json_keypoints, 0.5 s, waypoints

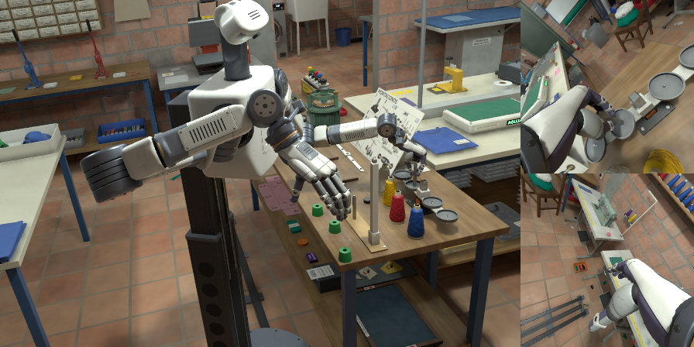R 358 -419 476, 0 -1 -100, 96 -29 0, 96, tips 15 -12 123, 21 106 124, 4 106 125, -13 107 122, -28 104 102. L 531 471 115, 0 1 -100, -94 -33 0, 3, tips 15 -36 124, 25 -56 126, 6 -53 125, -10 -41 57, -22 -42 52. Base. Camera 549 -1262 976, -31 84 -44, 95 30 -10
{"right": {"points": [358.4, -418.2, 596.0, 302.9, -401.9, 476.0, 413.8, -435.8, 476.1], "thumb": [15.0, -12.0, 123.1], "index": [21.1, 105.7, 124.2], "middle": [4.0, 106.3, 125.3], "ring": [-12.5, 106.7, 121.6], "little": [-28.1, 104.4, 102.2]}, "left": {"points": [531.3, 469.9, 235.4, 520.4, 467.0, 115.4, 542.2, 474.7, 115.5], "thumb": [14.7, -36.1, 124.1], "index": [24.5, -55.6, 125.8], "middle": [6.3, -52.9, 124.5], "ring": [-9.9, -41.3, 57.4], "little": [-21.8, -41.5, 51.8]}, "base": [0.0, 0.0, 0.000]}

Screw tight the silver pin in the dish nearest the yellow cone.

{"right": {"points": [359.0, -419.0, 595.5, 303.4, -402.7, 475.5, 414.3, -436.6, 475.5], "thumb": [14.9, -12.0, 123.1]}, "left": {"points": [532.7, 469.0, 236.2, 524.9, 475.2, 116.2, 540.2, 462.3, 116.2], "thumb": [16.6, -53.3, 118.2], "index": [21.5, -46.0, 122.3], "middle": [5.3, -47.4, 122.0], "ring": [-9.9, -42.0, 56.1], "little": [-21.5, -41.6, 51.3]}, "base": [-0.1, 0.1, 0.000]}
